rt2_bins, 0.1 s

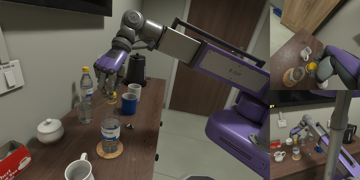R 259 577 1038, 2 6 -100, -55 83 4, 23, tips 15 26 122, 25 63 123, 5 64 122, -8 28 65, -17 31 57. Camera -120 741 1240, 76 -50 -42, -52 -85 8

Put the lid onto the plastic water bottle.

0 129 128 125 128 128 128 233 128 128 128 128 128 128 128 128 128 128 128 128 128 128 128
